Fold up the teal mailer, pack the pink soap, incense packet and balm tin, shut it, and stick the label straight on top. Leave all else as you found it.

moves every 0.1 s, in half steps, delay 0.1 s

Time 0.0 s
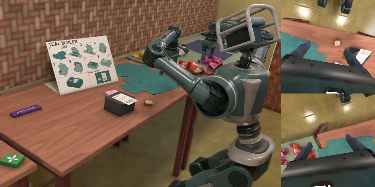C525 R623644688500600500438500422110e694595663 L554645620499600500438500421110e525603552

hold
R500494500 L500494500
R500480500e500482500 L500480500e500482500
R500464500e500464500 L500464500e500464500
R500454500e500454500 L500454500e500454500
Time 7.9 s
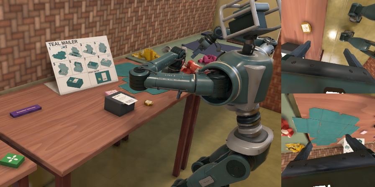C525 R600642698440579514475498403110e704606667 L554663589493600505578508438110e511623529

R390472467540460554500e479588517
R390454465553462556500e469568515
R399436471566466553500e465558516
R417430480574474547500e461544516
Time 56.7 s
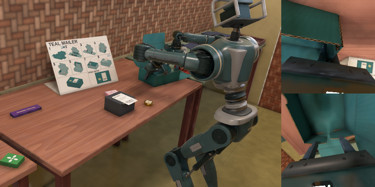C525 R580675730500600499430501572071e653624741 L531684692465587535426497433011e515618610

hold
hold
hold
hold
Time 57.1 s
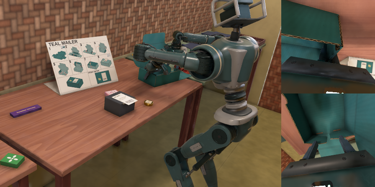C525 R580675730500600499430501572071e653624741 L531684692465587535426496433010e515618610

hold
L500518504489498513503
L496524500483494519509
L494530498489496513500
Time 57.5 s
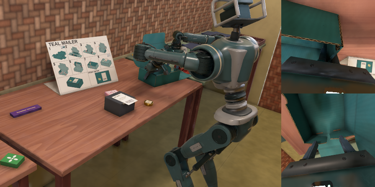C525 R580675730500600499430501572070e653624741 L531684692462587533426493433015e516618611

L492528496498498502504
L490536494498498500500
L486538493494498504500
L486548491492498506500
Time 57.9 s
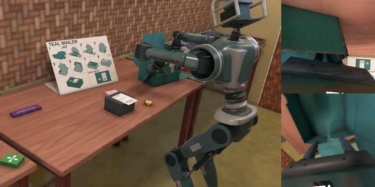C525 R580675730500600499431501572071e653624741 L531686692458586529427487432025e517619614

L486554491492496508500
L486554491
R494506506498500498500 L496506504498500498500
L494506504
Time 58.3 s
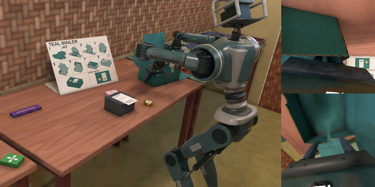C525 R580675731500600499431501572071e653624741 L531687691456586527428484433026e517619616

hold
R502512500500500500500 L494508500502498506500
hold
hold
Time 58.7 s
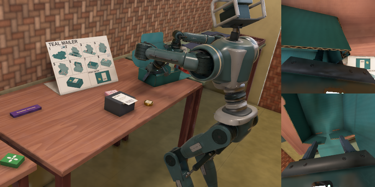C525 R579674731500600498431501572072e653624741 L531687692457587526427484433025e517618616

L496508502502500500484
R504518496500500498500 L496506508512502493500
R508524492500502496500 L495504512521504485490
R508530492 L492506508519504487490
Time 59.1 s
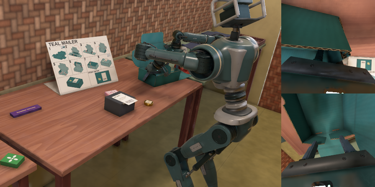C525 R579674731500600499431501573072e653624742 L531686693461586531426490433025e517619614

R506532490 L488508501512504491482
R497532486 L482512491506502496500
R487534479498496498500 L473512481
R475534471 L461512468500496502500
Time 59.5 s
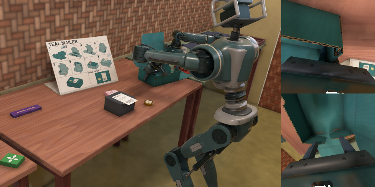C525 R579675731501600499431501573071e653624741 L530686693467586538425500434009e514620608

R466538465500496500500 L450512456500494502500
R465544472500496498500 L448512456500494502497
R473550479500496498500 L452512460498494502500
R485554489 L461512470494492508504
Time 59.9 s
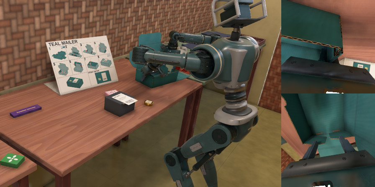C525 R573675725501600499429502570071e646624739 L525686687466586538426501433009e513620601

R496556496 L465512476489492513515
R500556498498502498500 L465512480487492517500
R500556498498502498500 L471514483487492517500
L469522483487492513500
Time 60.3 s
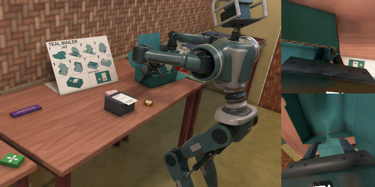C525 R572675725500600499428501570070e644624739 L523686684460586533428492431026e513619601

R500556498 L469530483490494510500
L469542483
L469552483
L469554483490492504500
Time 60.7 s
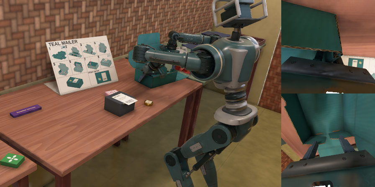C525 R571675725500600500428500570070e644624739 L523686684457584532429490431026e513619603

hold
hold
hold
hold
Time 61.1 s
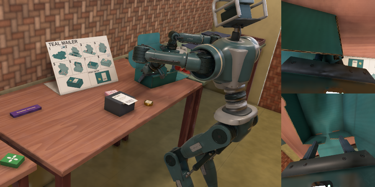C525 R571675725500600500428500570070e644624739 L523686684457584531429490430026e513619603

hold
hold
hold
hold
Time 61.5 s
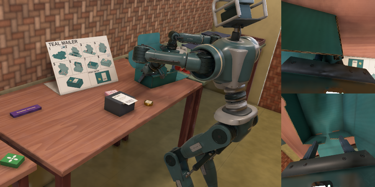C525 R571675725500600500428500570069e644625739 L523686684457584531429490430026e513619603

hold
hold
hold
hold
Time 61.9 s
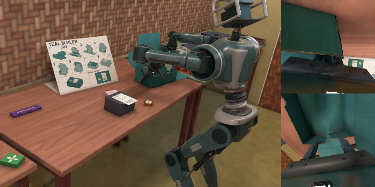C525 R571675725500600500428500570069e644625739 L523686684457584531429490430026e513619603

hold
hold
hold
hold
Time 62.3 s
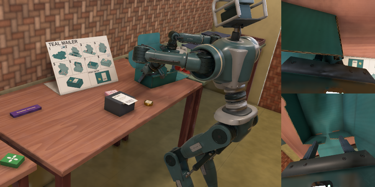C525 R571675725500600500428500570069e644625739 L523686684457585531429490430026e513619603

hold
hold
R500542492498520498500 L480548493492498502500
R497530488498540498500 L488550501494500500500
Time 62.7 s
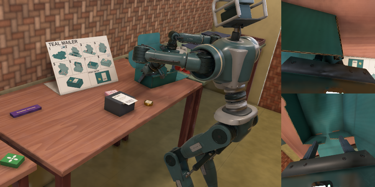C525 R572675725500600500429500571069e644625739 L523687684457585531429490430025e513619603

R491524480498550500500 L488548501
R489518480502550502500 L486546501496498502500
R496496490502532502500
R502476502502504502460
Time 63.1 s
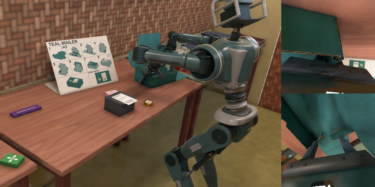C525 R570674722499600501456499590072e642625738 L524687684459586531428490431024e513620603

R519470519500468502460 L484542501
R539482532500438498460
R552494542500422498460
R556500544500414498460
